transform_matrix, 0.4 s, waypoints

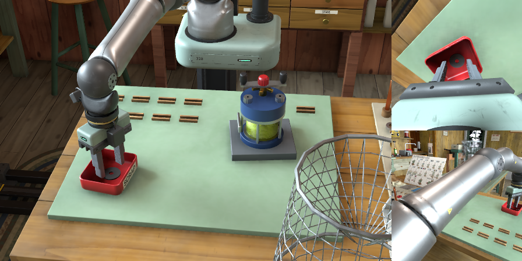R 747 -139 46, 0 0 -100, -85 53 0, 48. Base. Camera 1685 211 855, -79 -13 -59, -14 99 -3
matrix: -0.528 -0.849 0.003 0.747 -0.849 0.528 -0.002 -0.139 0.000 -0.003 -1.000 0.046; gripper: 0.048
base: 0.000 0.000 0.000

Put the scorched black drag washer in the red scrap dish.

matrix: -0.543 -0.840 0.004 0.737 -0.840 0.543 -0.002 -0.138 0.000 -0.004 -1.000 0.114
base: 0.000 0.001 0.000
